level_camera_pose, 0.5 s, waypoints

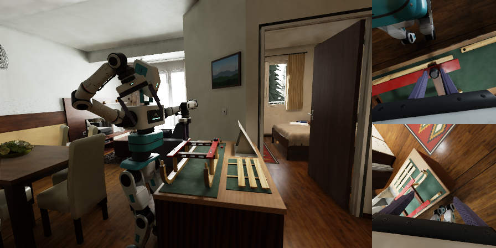R -179 58 785, 37 91 18, -83 42 -37, 128. L -14 303 1359, 0 100 0, 43 0 90, 41. Base. Camera 504, -1 14 99, 100 5 0
R455515446537591518417542463128 L497576590500600500543500590041 B500500500

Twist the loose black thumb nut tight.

L497576590499600500445500583041
